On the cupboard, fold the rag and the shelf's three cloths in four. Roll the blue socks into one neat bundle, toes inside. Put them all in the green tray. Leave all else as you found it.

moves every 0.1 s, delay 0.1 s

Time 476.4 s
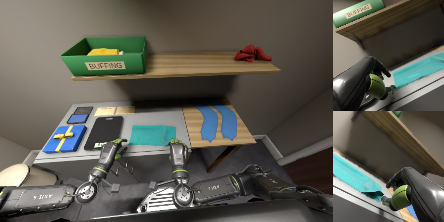C548 R509632314498569572499428569012t515527624i515566625m506543574r490540566l479539560e586618271 L446634313528569567500569428013t515473624i515434625m506456574r490460566l479461560e371577250

R523483519491493505500 L502484508491503503500
R527480524489493505500 L503481509490503503500
R529478527488493505500 L503479510489504504500
R529478526488494504500 L503479510489505504500
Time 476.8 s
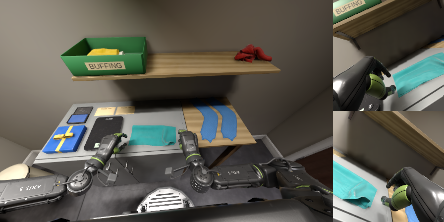C548 R519625323486579560497439579012t515527624i515566625m506543574r490540566l479539560e601606273 L447627316528579555494559419013t515473624i515434625m506456574r490460566l479461560e369570248

R527480524489495504500 L502481509489504503500
R522483519491496503500t500497500i500503500 L502484507491503502500t500503500i500497500
R516488513494497502500 L502489504494502501500
R509493508496498502500 L501493502496501501500
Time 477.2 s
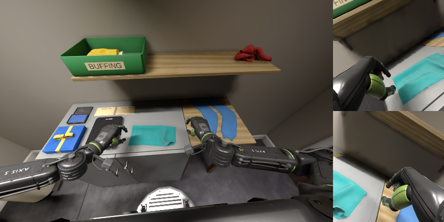C548 R529618332477586547494451587014t515526624i515567625m506543574r490540566l479539560e616587274 L448620319528587541487546412015t515474624i515433625m506456574r490460566l479461560e367563247

R504497503
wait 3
L500499500
R500500500 L499500500
R500501500
